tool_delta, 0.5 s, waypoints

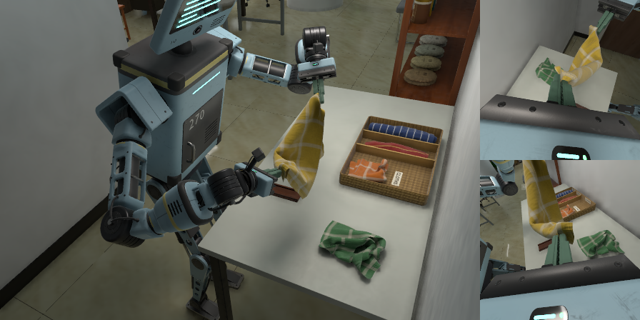R 53 687 847, 62 39 68, 73 2 -68, 2. L 206 591 1077, -1 65 -76, -95 22 20, 2. Base. Camera 1825, -4 60 80, 100 7 0

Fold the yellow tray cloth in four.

R465495546511503494503 L522493480493482507498 B500501500
